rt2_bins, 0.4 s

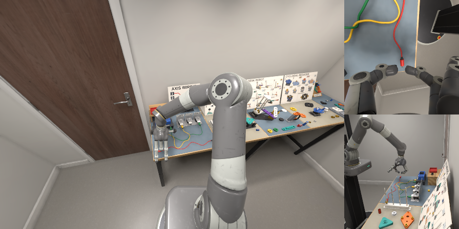R 446 239 914, -16 5 -99, -98 -10 15, 16, tips 0 -21 158, 30 120 161, 0 18 161, -30 124 157. Camera 21 157 1654, 71 0 -71, 1 -100 0

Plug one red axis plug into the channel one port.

0 118 134 126 129 125 147 228 128 128 128 128 130 126 128 128 128 128 128 128
